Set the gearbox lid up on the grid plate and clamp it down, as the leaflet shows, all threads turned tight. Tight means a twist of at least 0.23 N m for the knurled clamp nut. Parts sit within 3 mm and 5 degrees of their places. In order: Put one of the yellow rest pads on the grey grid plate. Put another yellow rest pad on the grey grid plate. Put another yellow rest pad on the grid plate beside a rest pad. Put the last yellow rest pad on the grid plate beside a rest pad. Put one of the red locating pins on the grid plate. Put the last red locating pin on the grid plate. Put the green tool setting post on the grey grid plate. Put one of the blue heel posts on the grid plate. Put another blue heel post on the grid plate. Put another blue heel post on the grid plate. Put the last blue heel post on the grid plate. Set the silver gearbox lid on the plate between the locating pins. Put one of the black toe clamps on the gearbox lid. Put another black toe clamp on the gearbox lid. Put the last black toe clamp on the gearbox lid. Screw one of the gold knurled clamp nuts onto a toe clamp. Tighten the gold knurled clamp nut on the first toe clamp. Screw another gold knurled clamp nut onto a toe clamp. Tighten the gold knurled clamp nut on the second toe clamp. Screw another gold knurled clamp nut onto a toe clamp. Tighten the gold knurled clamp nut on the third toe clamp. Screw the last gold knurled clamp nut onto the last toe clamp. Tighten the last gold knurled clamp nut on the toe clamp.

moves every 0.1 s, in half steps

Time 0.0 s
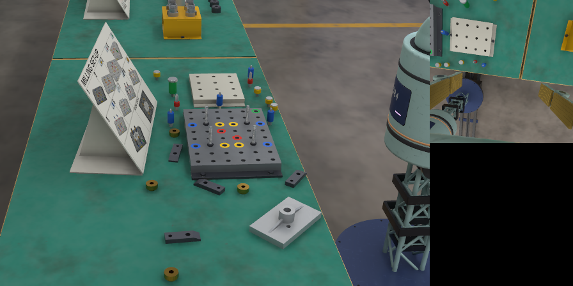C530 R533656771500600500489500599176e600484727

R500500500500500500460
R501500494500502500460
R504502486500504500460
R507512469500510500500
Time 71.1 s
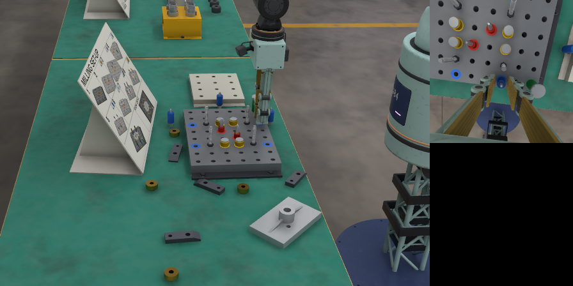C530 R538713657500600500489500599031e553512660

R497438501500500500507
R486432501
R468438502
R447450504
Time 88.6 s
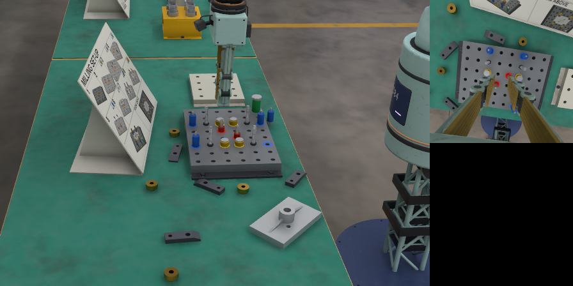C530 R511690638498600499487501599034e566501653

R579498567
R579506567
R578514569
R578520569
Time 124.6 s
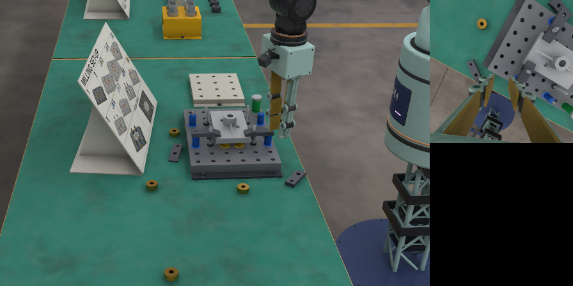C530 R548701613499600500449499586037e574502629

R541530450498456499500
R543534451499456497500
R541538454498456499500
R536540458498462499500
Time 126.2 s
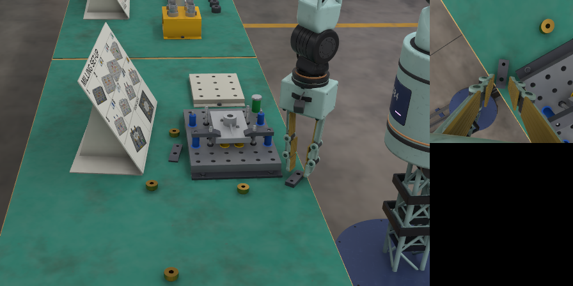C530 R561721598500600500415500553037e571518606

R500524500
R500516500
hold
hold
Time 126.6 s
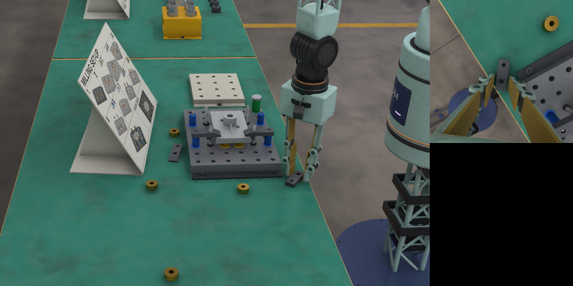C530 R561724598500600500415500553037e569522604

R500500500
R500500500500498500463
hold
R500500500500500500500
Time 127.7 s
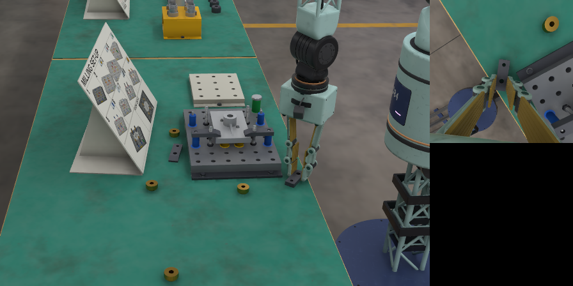C530 R561723598500600500415500553025e569521604

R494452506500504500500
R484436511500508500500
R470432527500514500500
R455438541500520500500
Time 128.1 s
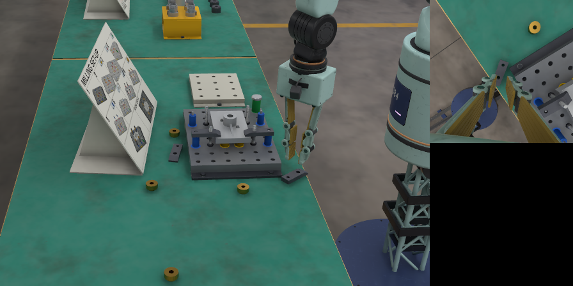C530 R557710601499600499418500558020e575509614

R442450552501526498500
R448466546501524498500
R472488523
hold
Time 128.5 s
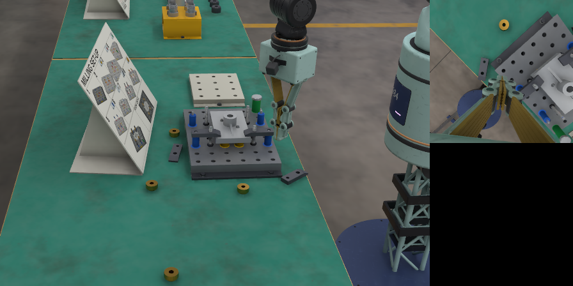C530 R547702610501600499428501569000e574504626

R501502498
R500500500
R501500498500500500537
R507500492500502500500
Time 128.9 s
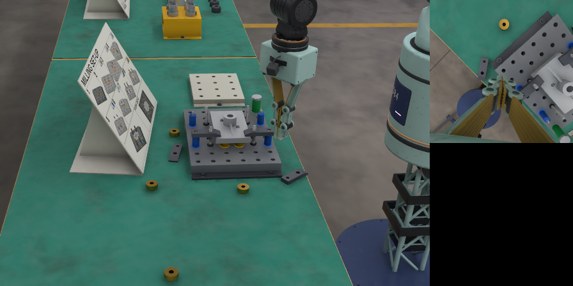C530 R548702609500600499428501569000e574504625

R516506484500504500500
R533522468500506500500
R542538460500506500500
R543552458502506501500
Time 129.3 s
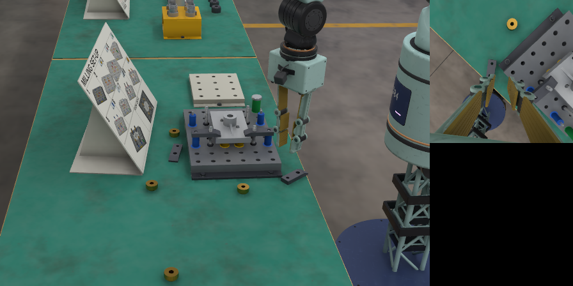C530 R554707603500600500431500572037e575507617

R538554467500506500500
R522544478
R506526494
R500510500
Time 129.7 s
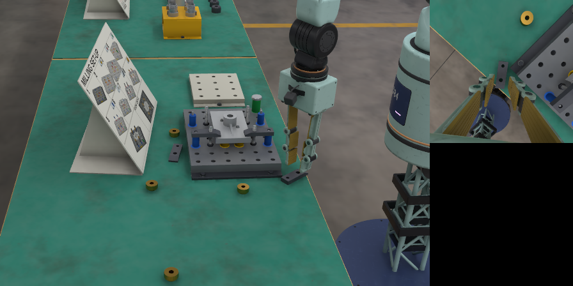C530 R559717598500600500433500574037e572515608

hold
hold
R498500499
hold
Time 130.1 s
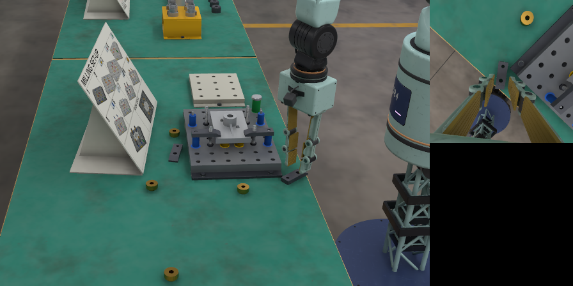C530 R559717598500600500433500574037e572516608

R500502500
R500506500
R501514498
R499524497
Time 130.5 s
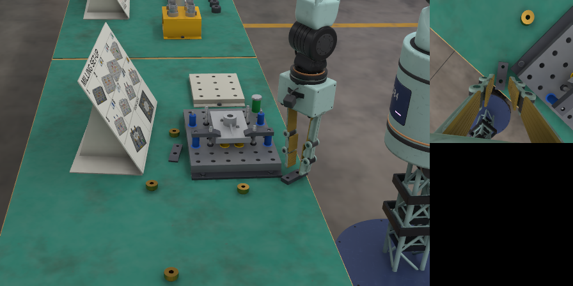C530 R559719598500600500433500574037e571517607

R499528497
R500524500
R500514500
hold
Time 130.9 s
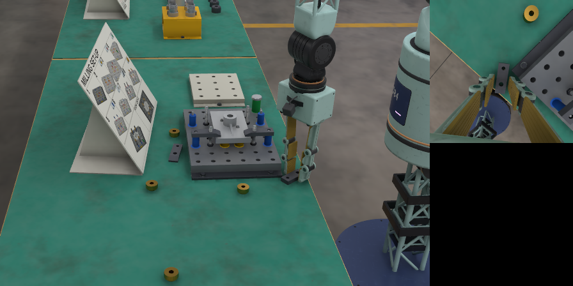C530 R559724598500600500433500574037e568522605

hold
R502500501500500500463
hold
R500500500
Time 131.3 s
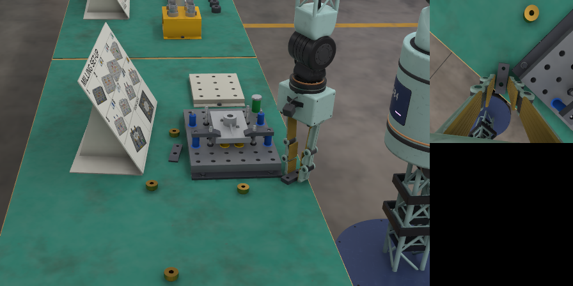C530 R559724598500600500433500574027e568522605

hold
hold
hold
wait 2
R500488500
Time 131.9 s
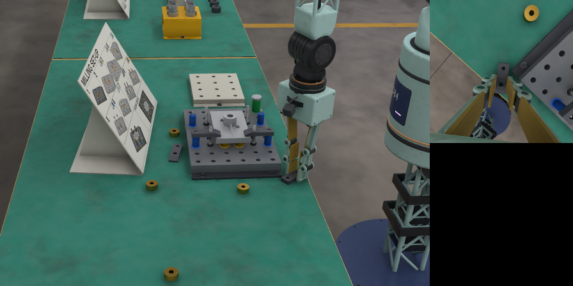C530 R559724598500600500433500574025e568522605

R500474500
R498452503
R491434507500502500500
R480428518501508498500
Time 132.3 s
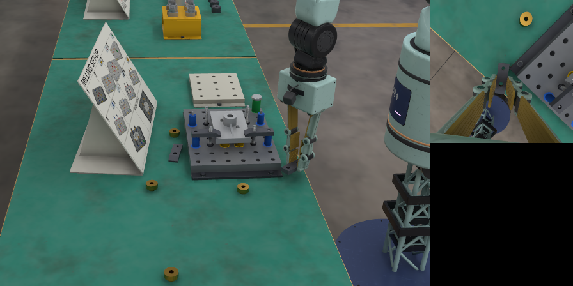C530 R558714599500600499433500574025e574513610

R464432530501512498500
R446442545500518500500
R437452556500522500500
R431464562502522501500
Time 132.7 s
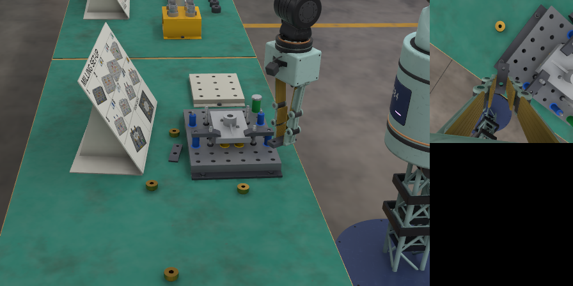C530 R548701608500600499443501582025e575503625

R428472564502522501500
R425480565503522502500
R422486566503524502500
R424490567503522502500
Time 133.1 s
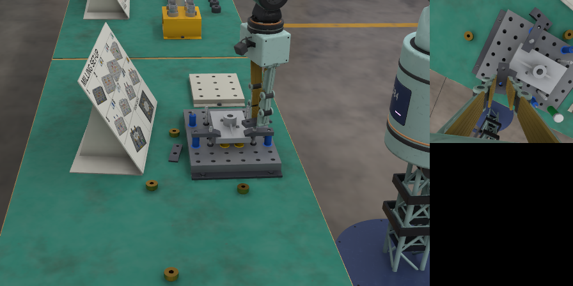C530 R532696622501600499458502591025e570501640

R424492567502522504500
R424496567502522504500
R424502567504522505500
R424508567503520502500
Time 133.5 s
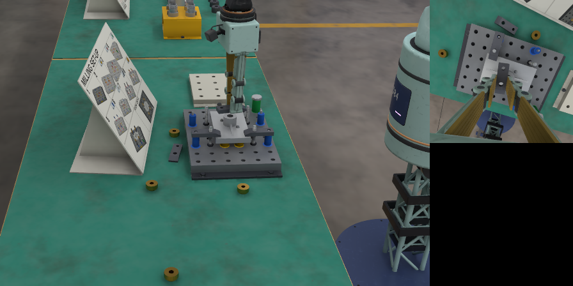C530 R515695637501600499474502597025e563504651

R425510565503520502500
R431512559502518504500
R443516550502514504500
R462516533504508505500
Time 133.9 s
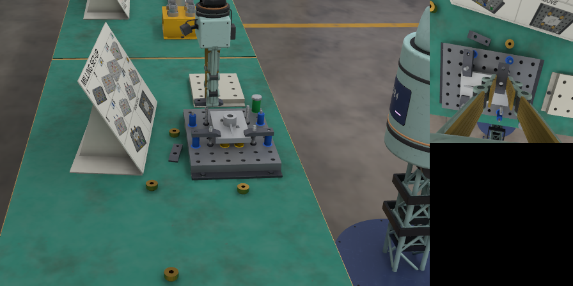C530 R500697650502600499487501599025e555510661

R480516518502504504500
R493510505502502504500
hold
hold
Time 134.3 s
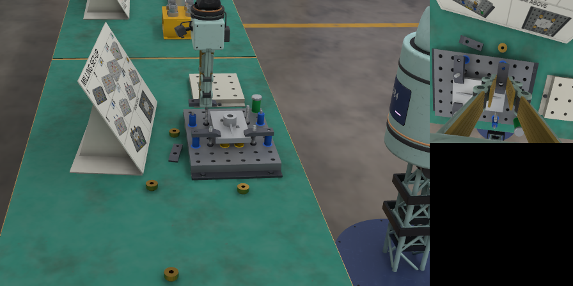C530 R497700652500600500489500599025e553512662

hold
R500506500
R500510500500498500500
R500514500
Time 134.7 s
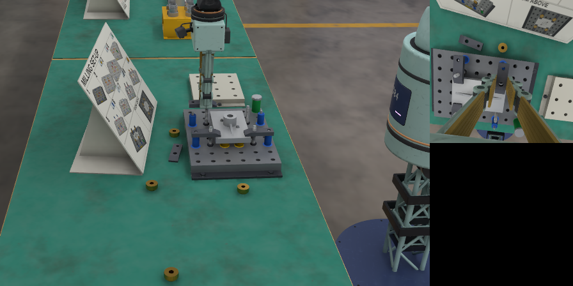C530 R497701652500600500489500599025e552512661

R500512500
R500514500
R500516500
R500516500
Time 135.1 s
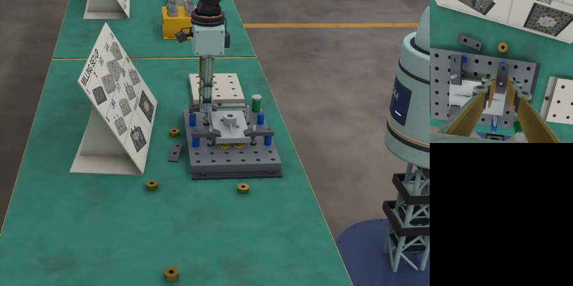C530 R497704652500600500488500599025e550515661

R500516500
R500512500
R500510500
R500506500
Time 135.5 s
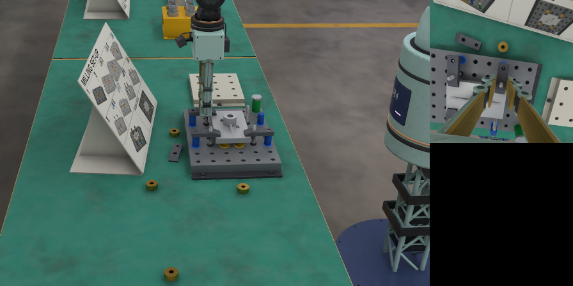C530 R497707652500600500489500599025e548517661

R500504500
R500502500
hold
hold
R500504500500500500512
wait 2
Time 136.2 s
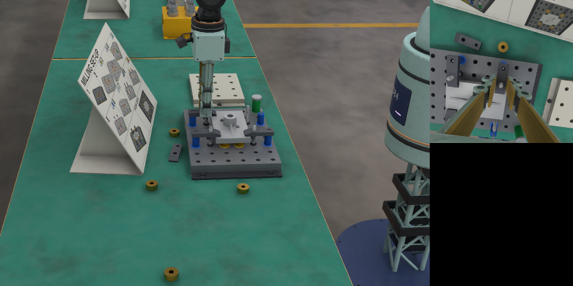C530 R497708652500600500488500599025e548517661

hold
hold
hold
hold
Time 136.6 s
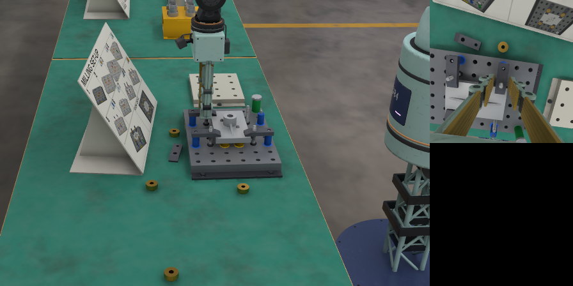C530 R497708652500600500488500599037e548517661

hold
R500494500
R500484500
R499470497
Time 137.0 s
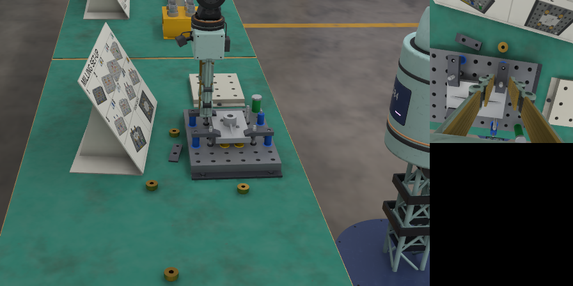C530 R497707652500600500488500599037e549516661

R497456494500502500500
R489452484500504500540
R477458468500506500540
R465474449501510498540
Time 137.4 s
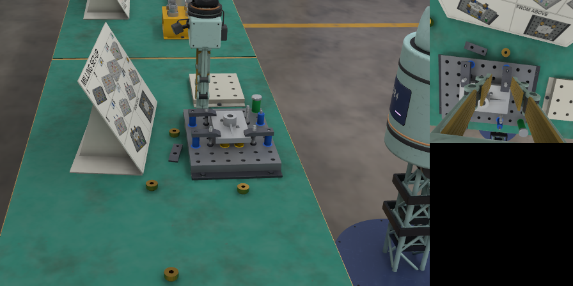C530 R495697648499600500491500600050e554511659

R456490433501514498540
R449510424500516500530
R448526423499516502500
R454544429497516501500
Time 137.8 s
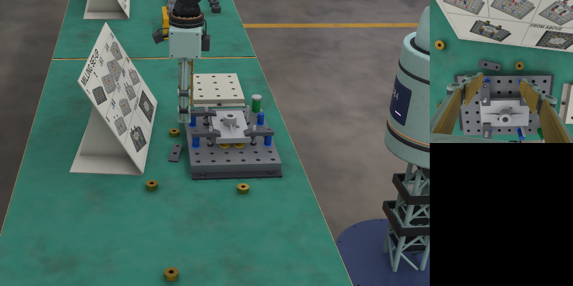C530 R483699630501600501505499600094e550518649

R460558437497514501500
R469568454498510503500
R481570473497506505500
R491560488
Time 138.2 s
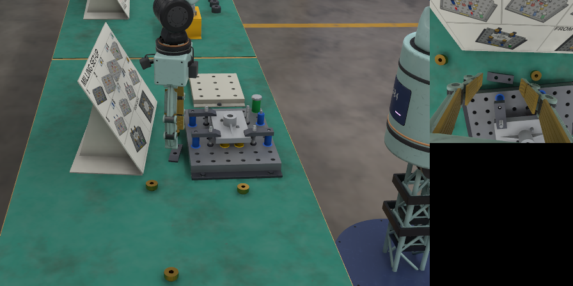C530 R477714622501600501512499599094e542531641

R498540496
R500522500
hold
hold
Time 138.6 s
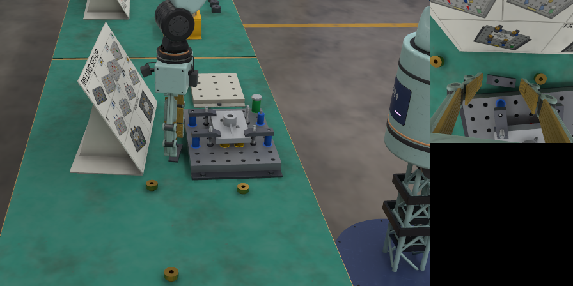C530 R477718621500600500512500599094e539535641

hold
R500506500500502500500
R500514500
R500522500
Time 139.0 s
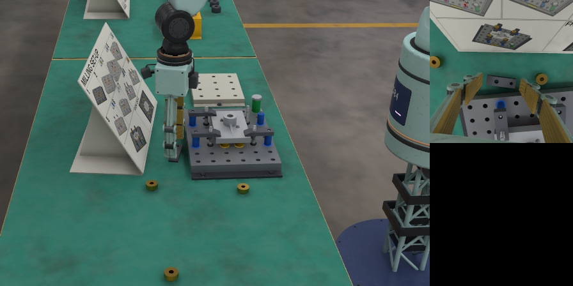C530 R477720621500600500513500599094e539536641

R500526500
R498522499
R500514500
R503506499
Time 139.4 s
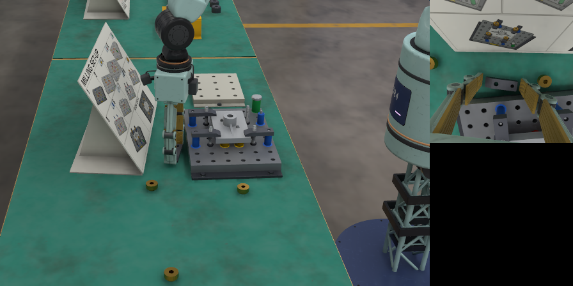C530 R477724621500600500513500599094e537539640

hold
R500500500
R497500501500500500460
R498500499500500500460
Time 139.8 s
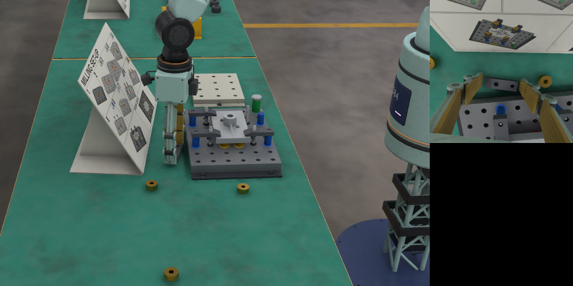C530 R477724621500600500513500599094e537539640

R500500500500500500460
R502500501500500500460
R500500500500500500460
R500500500500500500490
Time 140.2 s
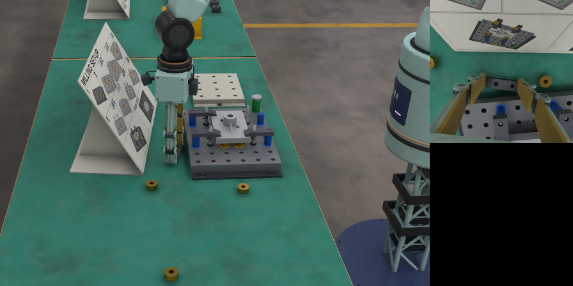C530 R477724621500600500513500599079e537539640

R500500500500500500490
R500500500500500500490
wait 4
R500490500
R500476500
R502454501
R503434502501502498500
